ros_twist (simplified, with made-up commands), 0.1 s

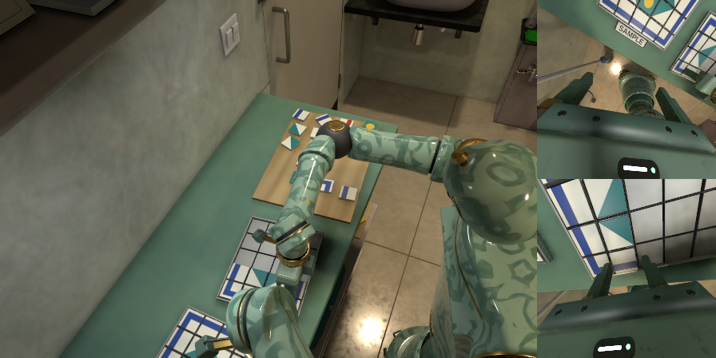R 484 -11 890, 0 1 -100, -15 -99 -1, 52. L 477 251 1087, 1 0 -100, 1 -100 0, 110. Base. Camera 391 454 1801, 17 -64 -75, -98 -18 -8

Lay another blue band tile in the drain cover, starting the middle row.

right_twist: {linear: {x: 0.016, y: -0.172, z: 0.052}, angular: {x: 0.00, y: 0.00, z: 0.40}}
right_gripper: {position: 0.052}
left_twist: {linear: {x: 0.000, y: 0.000, z: 0.000}, angular: {x: 0.00, y: 0.00, z: 0.00}}
left_gripper: {position: 0.110}
cmd_vel: {linear: {x: 0.000, y: 0.000}, angular: {z: 0.00}}
